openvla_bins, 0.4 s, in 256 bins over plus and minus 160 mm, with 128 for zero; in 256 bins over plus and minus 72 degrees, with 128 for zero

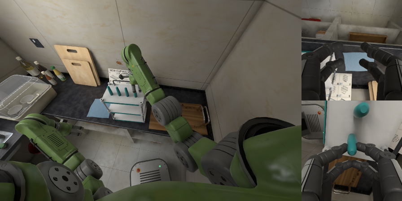R -91 -71 679, 0 58 82, -15 -81 57, 10, tips 17 -12 146, 18 14 146, -18 5 143, -18 -5 143. L -485 198 654, 2 38 92, -99 -9 6, 32, tips 18 24 146, 18 -24 147, -18 -24 146, -18 24 146. Base. Camera 895, 0 -58 -81

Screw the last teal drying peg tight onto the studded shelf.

128 130 126 128 139 143 0 128 128 128 128 128 128 128 128 128 128 128 128 128 128 128 128 128 128 65 128 128 128 128 128 128 128 128 128 128 128 128 128 128 128
